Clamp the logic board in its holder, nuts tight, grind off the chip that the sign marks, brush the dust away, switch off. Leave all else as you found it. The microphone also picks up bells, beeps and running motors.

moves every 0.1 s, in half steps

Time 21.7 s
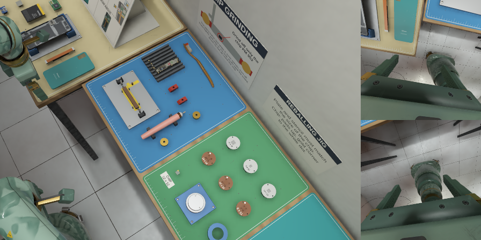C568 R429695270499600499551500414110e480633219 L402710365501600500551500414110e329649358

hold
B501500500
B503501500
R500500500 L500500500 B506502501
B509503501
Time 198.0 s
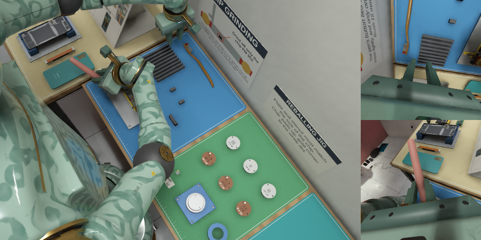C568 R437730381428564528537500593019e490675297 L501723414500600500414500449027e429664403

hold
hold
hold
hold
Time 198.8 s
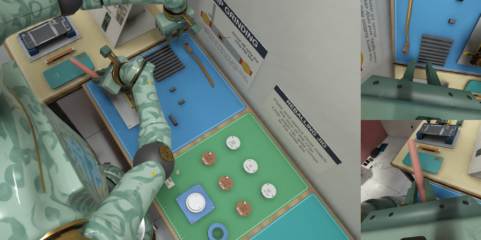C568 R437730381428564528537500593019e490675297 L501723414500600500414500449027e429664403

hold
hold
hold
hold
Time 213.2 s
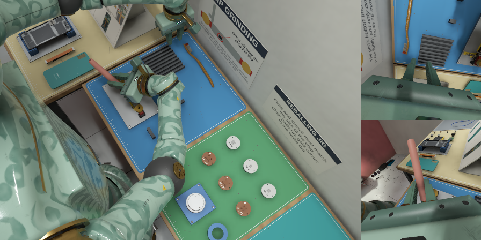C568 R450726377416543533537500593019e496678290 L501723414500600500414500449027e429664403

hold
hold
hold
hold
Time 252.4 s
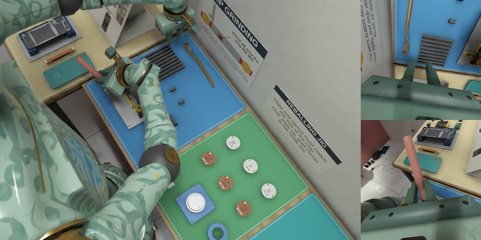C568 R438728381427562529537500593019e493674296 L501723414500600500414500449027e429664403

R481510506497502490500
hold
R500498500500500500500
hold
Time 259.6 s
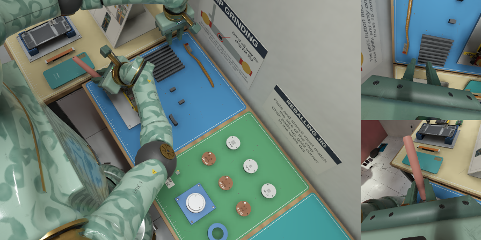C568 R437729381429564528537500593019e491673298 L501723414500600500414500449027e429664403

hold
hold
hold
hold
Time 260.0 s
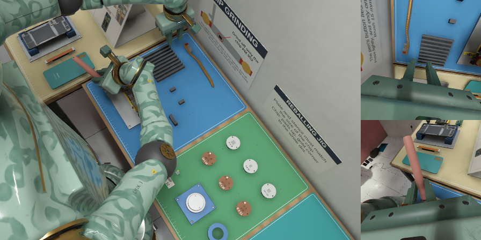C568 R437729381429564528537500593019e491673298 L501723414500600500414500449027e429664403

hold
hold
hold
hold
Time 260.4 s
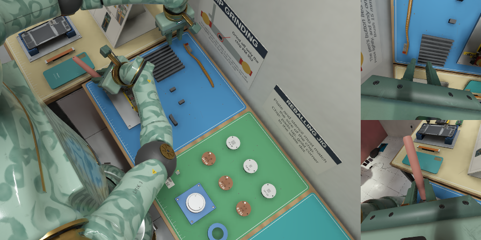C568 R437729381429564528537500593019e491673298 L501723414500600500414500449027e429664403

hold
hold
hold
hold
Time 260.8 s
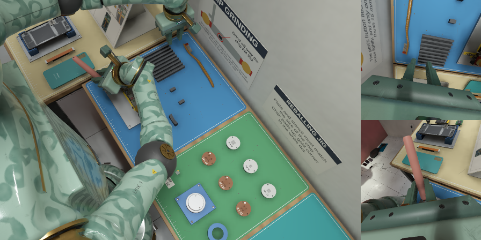C568 R437729381429564528537500593019e491673298 L501723414500600500414500449027e429664403

hold
hold
hold
hold
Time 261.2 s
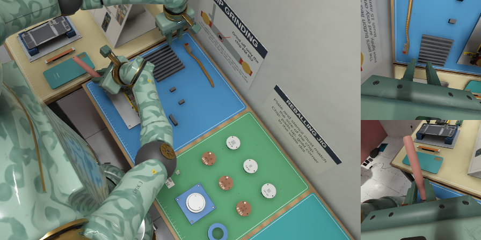C568 R437729381429564528537500593019e491673298 L501723414500600500414500449027e429664403

R503496498501500502500
R521486493505500509500
R541476487507500517500
R556478481507500521500
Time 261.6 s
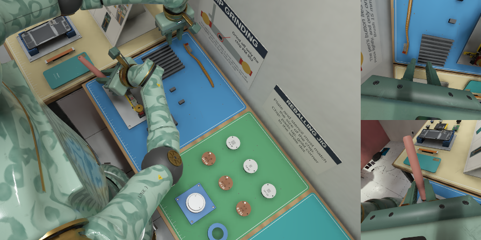C568 R443726380424558530537500593019e495674295 L501723414500600500414500449027e429664403

R558484481508500523500
R553490484510500522500
R545494486508500518500
R526502490504500511500
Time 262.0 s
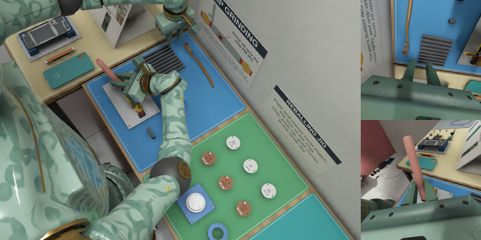C568 R453725377417544533537500593019e499677290 L501723414500600500414500449027e429664403

R510510494
R500508500
hold
hold
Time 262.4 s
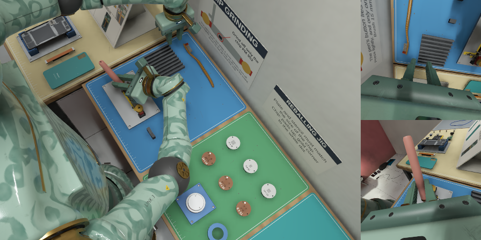C568 R454726377416544533537500593019e498677290 L501723414500600500414500449027e429664403

hold
hold
hold
hold
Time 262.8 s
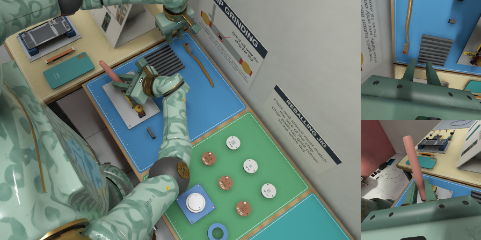C568 R454726377417544533537500593019e499677290 L501723414500600500414500449027e429664403

hold
R499500498
hold
R500502500
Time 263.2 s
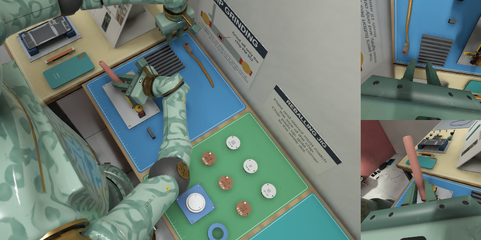C568 R454726376417544533537500593019e499677290 L501723414500600500414500449027e429664403

R500502500
hold
hold
hold
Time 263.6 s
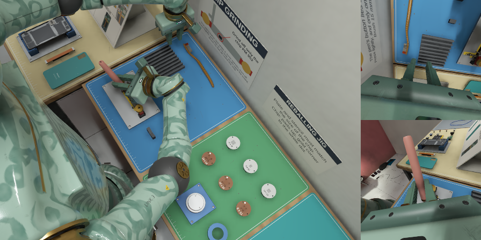C568 R454726376416544533537500593019e498677290 L501723414500600500414500449027e429664403

hold
R499500498
R498500497
R499500494
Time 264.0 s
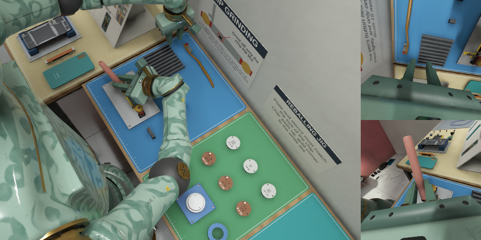C568 R453726376417544533537500593019e499677290 L501723414500600500414500449027e429664403

hold
hold
hold
hold
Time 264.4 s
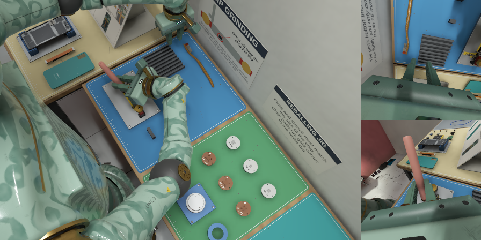C568 R454726376417544533537500593019e499677289 L501723414500600500414500449027e429664403

R499500498
hold
R501500497
hold
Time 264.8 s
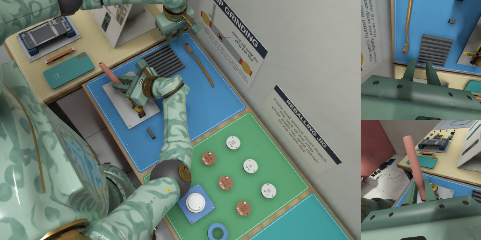C568 R454726375417544533537500593019e499678289 L501723414500600500414500449027e429664403

hold
hold
hold
R497496499
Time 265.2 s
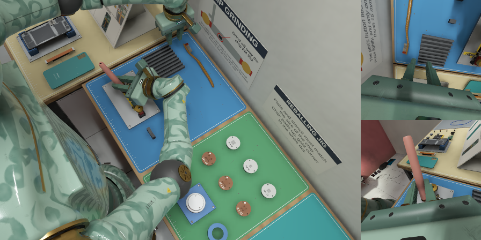C568 R454726375417544533537500593019e499678289 L501723414500600500414500449027e429664403

R497490502
R497488502
R497492502
hold
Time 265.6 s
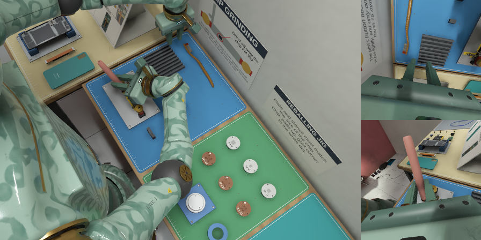C568 R453725376417544533537500593019e500677288 L501723414500600500414500449027e429664403

hold
hold
hold
hold
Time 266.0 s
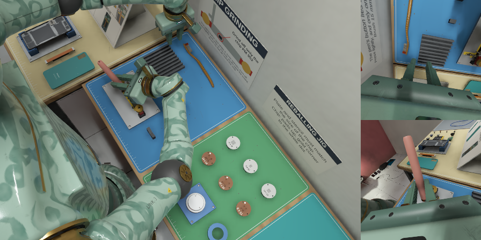C568 R453725376417544533537500593019e500677288 L501723414500600500414500449027e429664403

R476502506497500490500
R453504515492500482500
R436510522491500475500
R436516522491500475500
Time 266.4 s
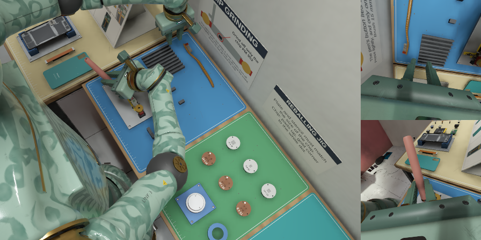C568 R443726379423556531537500593019e497676292 L501723414500600500414500449027e429664403

R448518517493500479500
R464518513494500485500
R481510506497500490500
hold
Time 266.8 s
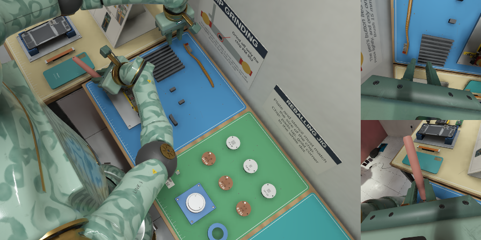C568 R437729381429564528537500593019e491673298 L501723414500600500414500449027e429664403

R499498498500500500500
R502500499
hold
hold
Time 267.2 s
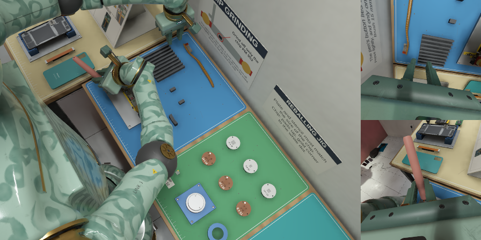C568 R437730381429564528537500593019e491673298 L501723414500600500414500449027e429664403

hold
hold
hold
hold
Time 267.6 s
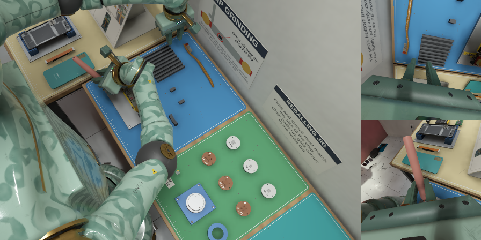C568 R437729381429564528537500593019e491673298 L501723414500600500414500449027e429664403

hold
hold
hold
hold
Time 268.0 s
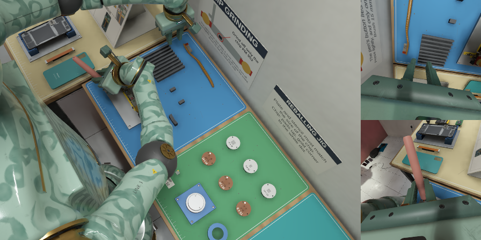C568 R437729381429564528537500593019e491673298 L501723414500600500414500449027e429664403

hold
hold
hold
hold
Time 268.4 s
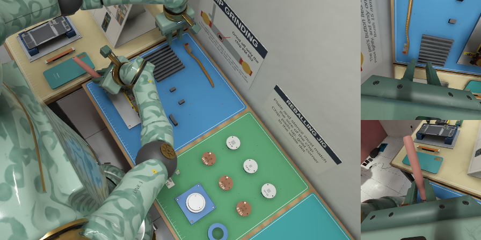C568 R437729381429564528537500593019e491673298 L501723414500600500414500449027e429664403

hold
hold
hold
hold
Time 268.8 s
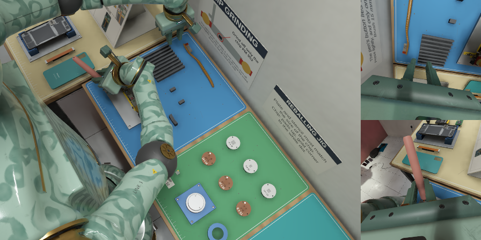C568 R437729381429564528537500593019e491673298 L501723414500600500414500449027e429664403

hold
hold
hold
hold
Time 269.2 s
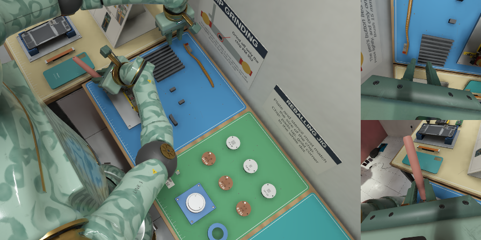C568 R437729381429564528537500593019e491673298 L501723414500600500414500449027e429664403

hold
hold
hold
hold
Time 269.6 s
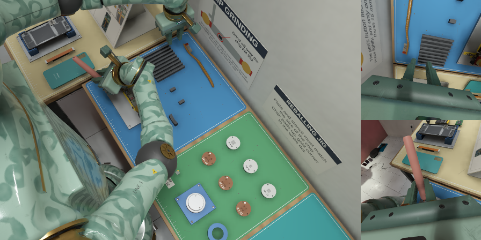C568 R437729381429564528537500593019e491673298 L501723414500600500414500449027e429664403

hold
hold
hold
hold
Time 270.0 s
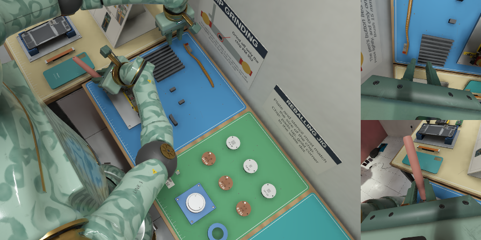C568 R437729381429564528537500593019e491673298 L501723414500600500414500449027e429664403

hold
hold
hold
hold
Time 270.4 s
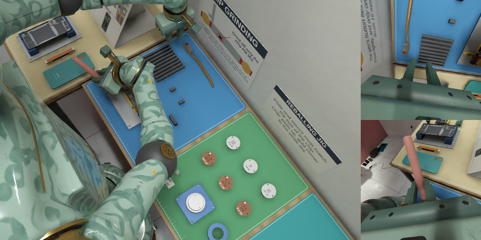C568 R437729381429564528537500593019e491673298 L501723414500600500414500449027e429664403

hold
hold
hold
hold
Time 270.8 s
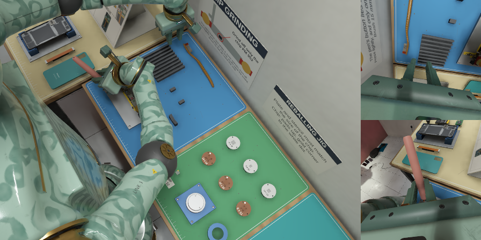C568 R437729381429564528537500593019e491673298 L501723414500600500414500449027e429664403

hold
hold
hold
hold
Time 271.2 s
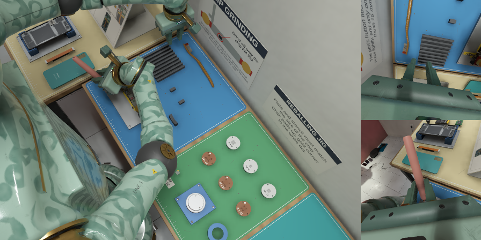C568 R437729381429564528537500593019e491673298 L501723414500600500414500449027e429664403

hold
hold
hold
hold
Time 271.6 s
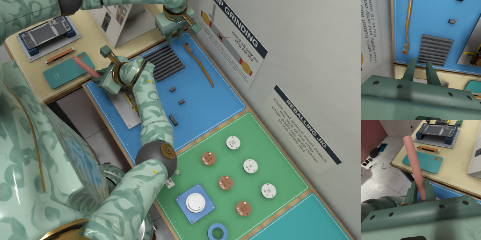C568 R437729381429564528537500593019e491673298 L501723414500600500414500449027e429664403

hold
hold
hold
hold
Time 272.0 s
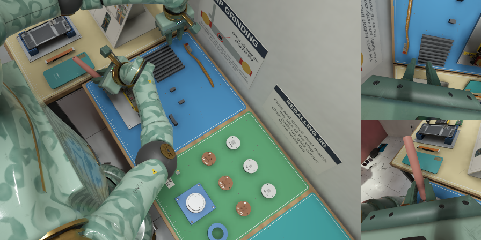C568 R437729381429564528537500593019e491673298 L501723414500600500414500449027e429664403

hold
hold
hold
hold
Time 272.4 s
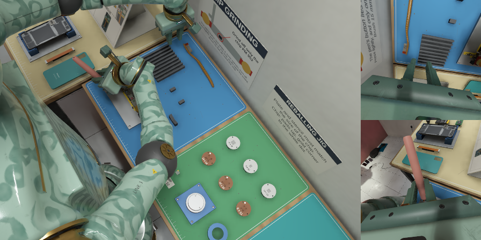C568 R437729381429564528537500593019e491673298 L501723414500600500414500449027e429664403

hold
hold
hold
hold
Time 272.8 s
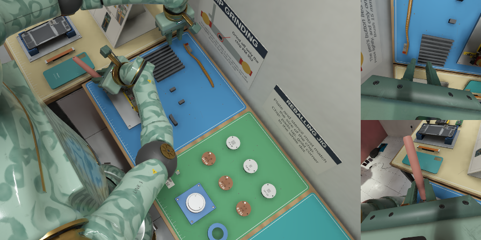C568 R437729381429564528537500593019e491673298 L501723414500600500414500449027e429664403

hold
hold
hold
hold
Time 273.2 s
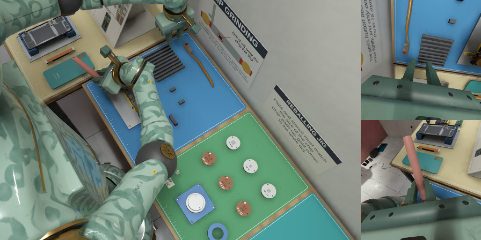C568 R437729381429564528537500593019e491673298 L501723414500600500414500449027e429664403

hold
hold
hold
hold
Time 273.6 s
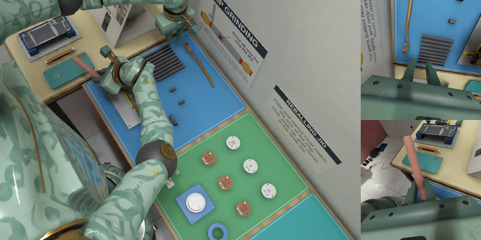C568 R437729381429564528537500593019e491673298 L501723414500600500414500449027e429664403

hold
hold
hold
hold
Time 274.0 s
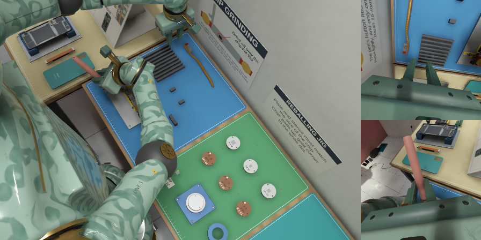C568 R437729381429564528537500593019e491673298 L501723414500600500414500449027e429664403

hold
hold
hold
hold
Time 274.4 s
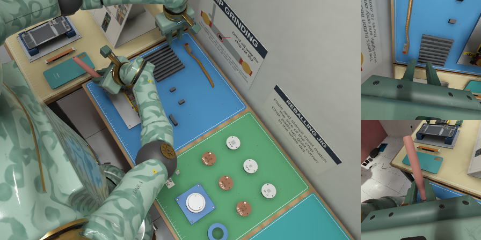C568 R437729381429564528537500593019e491673298 L501723414500600500414500449027e429664403

hold
hold
hold
hold
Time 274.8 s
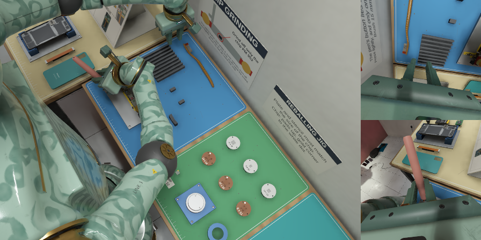C568 R437729381429564528537500593019e491673298 L501723414500600500414500449027e429664403

hold
hold
hold
hold
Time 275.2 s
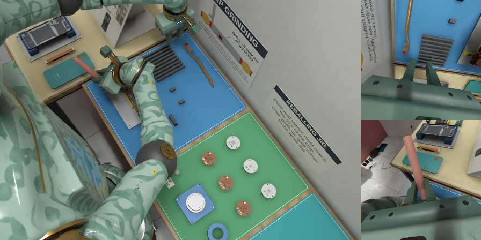C568 R437729381429564528537500593019e491673298 L501723414500600500414500449027e429664403

hold
hold
hold
hold
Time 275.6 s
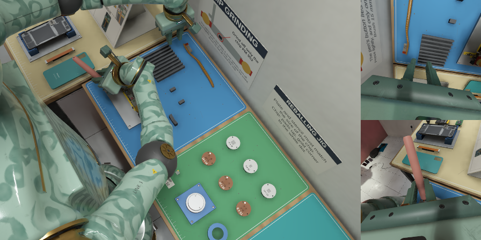C568 R437729381429564528537500593019e491673298 L501723414500600500414500449027e429664403

hold
hold
hold
hold
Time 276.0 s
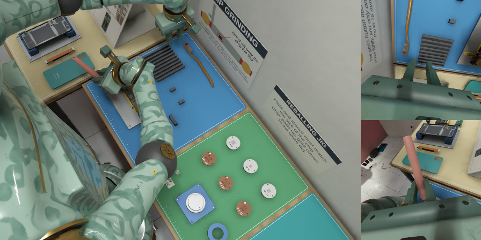C568 R437729381429564528537500593019e491673298 L501723414500600500414500449027e429664403

hold
hold
hold
hold
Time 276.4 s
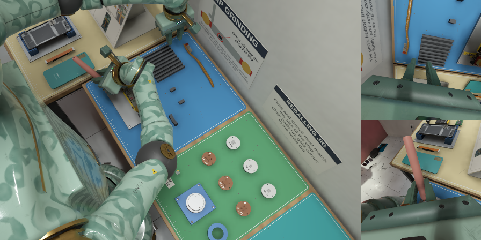C568 R437729381429564528537500593019e491673298 L501723414500600500414500449027e429664403

hold
hold
hold
hold
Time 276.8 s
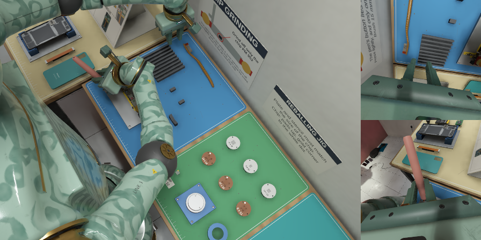C568 R437729381429564528537500593019e491673298 L501723414500600500414500449027e429664403

hold
hold
hold
hold
